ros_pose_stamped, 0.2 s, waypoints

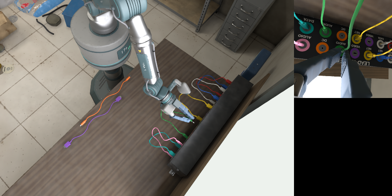R 707 -247 121, 89 -4 -46, 10 99 12, 7. Base. Camera 658 -609 1067, -18 34 -92, 87 50 1
pose: {position: {x: 0.7071, y: -0.2466, z: 0.1208}, orientation: {x: 0.075, y: 0.850, z: 0.025, w: 0.521}}
gripper: {position: 0.0071}
base: {forward: 0.0000, left: 0.0000, turn_left: 0.000}

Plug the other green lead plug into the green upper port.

pose: {position: {x: 0.7189, y: -0.2482, z: 0.1186}, orientation: {x: 0.072, y: 0.850, z: 0.025, w: 0.521}}
gripper: {position: 0.0080}
base: {forward: 0.0002, left: 0.0008, turn_left: 0.000}
